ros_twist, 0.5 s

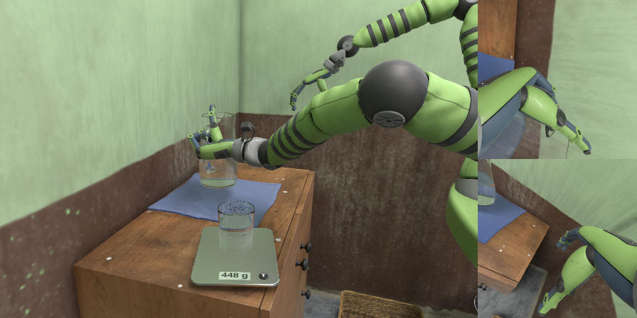R 608 -391 234, 0 0 -100, 100 0 0, 118, tips 15 -28 141, 23 111 144, 6 111 144. L 891 64 228, 75 -55 38, -66 -55 51, 45, tips 39 30 138, 19 -30 75, 6 -31 68. Camera 486 935 421, 29 -91 -29, -95 -30 1

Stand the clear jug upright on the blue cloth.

right_twist: {linear: {x: 0.000, y: 0.000, z: 0.000}, angular: {x: 0.00, y: 0.00, z: 0.00}}
right_gripper: {position: 0.118}
right_thumb: {thumb_x: 0.000, thumb_y: 0.000, thumb_z: 0.000}
right_index: {index_x: 0.000, index_y: 0.000, index_z: 0.000}
right_middle: {middle_x: 0.000, middle_y: 0.000, middle_z: 0.000}
left_twist: {linear: {x: 0.005, y: 0.014, z: -0.068}, angular: {x: -0.08, y: 0.03, z: 0.00}}
left_gripper: {position: 0.042}
left_thumb: {thumb_x: 0.000, thumb_y: 0.000, thumb_z: 0.002}
left_index: {index_x: 0.000, index_y: 0.000, index_z: 0.000}
left_middle: {middle_x: -0.001, middle_y: 0.002, middle_z: -0.002}
